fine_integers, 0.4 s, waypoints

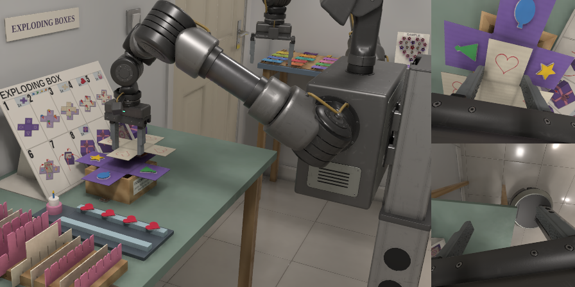R 394 -361 273, 0 0 -100, -95 -32 0, 110. L 583 188 116, 0 0 -100, 100 5 0, 64. Base. Camera -158 1318 653, 37 -86 -36, -91 -42 5
39353,-36130,27307,-25515,18244,5,11000,58254,18831,11561,21683,22712,-7,6415,0,0,0

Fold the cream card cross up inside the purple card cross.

39350,-36171,27268,-25518,18246,5,11000,59107,24977,10752,22158,22251,15,6133,-10,0,1
